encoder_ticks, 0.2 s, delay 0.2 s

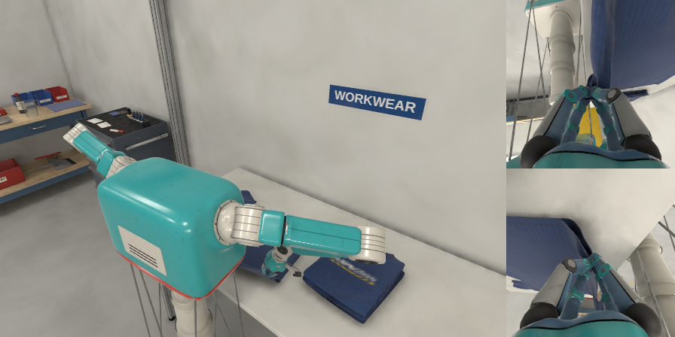R joints 50 72 -96 139 41 -44 -44, 228 -211 93, 5 38 -92, -71 66 23, 0, tips 0 -2 121, 8 0 128, 0 11 127, -6 0 127. L joints 60 104 -120 142 -75 14 46, 167 296 153, 4 -62 -79, 82 47 -33, 2, tips 0 7 123, 5 0 123, 0 -9 125, -10 0 124. Torso joints 559. Base. Camera -490 -671 1014, 71 51 -48, 56 -83 -4
2612,2866,952,3632,2516,1551,1549,0,0,-2,121,8,0,128,0,11,127,-6,0,127,2731,3233,686,3664,1191,2204,2570,2,0,7,123,5,0,123,0,-9,125,-10,0,124,559,0,0,2048

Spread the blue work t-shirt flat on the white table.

2668,2861,942,3593,2613,1579,1494,0,0,18,106,-35,0,94,0,-28,93,34,0,94,2839,3205,702,3644,1148,2295,2697,0,0,-17,105,-27,0,95,0,26,95,23,0,97,559,0,0,2048
